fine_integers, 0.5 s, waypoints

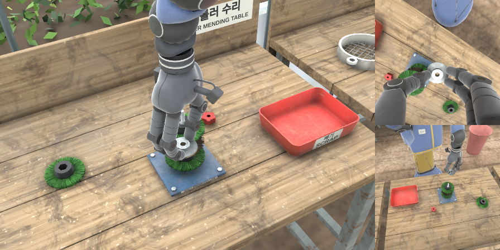R 682 -13 200, 1 -1 -100, -20 98 -1, 31, tips 0 -26 177, 15 28 178, -15 27 179. Base. Camera 245 347 746, 56 -49 -67, -68 -73 -4
68199,-1340,20017,-3205,31166,-125,3143,0,-2632,17667,1517,2816,17779,-1517,2705,17882,0,0,0

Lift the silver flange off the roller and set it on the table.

65729,895,8951,-3208,31206,-31,1681,0,-1226,17161,1517,1976,17541,-1517,1322,17467,0,4,-1
